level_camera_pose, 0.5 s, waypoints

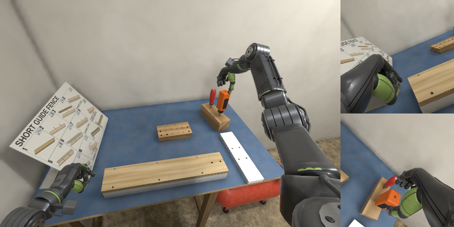R 267 392 690, 0 100 1, -37 -1 93, 60, tips 15 9 124, 21 84 125, 4 85 125, -12 85 121, -28 87 109. L -287 540 311, 28 83 48, 16 46 -88, 0, tips 21 -44 80, 17 -48 124, 6 -44 75, -10 -40 66, -22 -38 59. Base. Camera 1448, 0 63 78, 100 0 0
R567598422500600501463499593060t500500500i500500500m500500500r500500500l500500500 L428635328528583548516546412000t500500500i500500500m500500500r500500500l500500500 B500500500

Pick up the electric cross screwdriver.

R567607424500600502463498593060l500501500 Li499500500m500501500l501500501
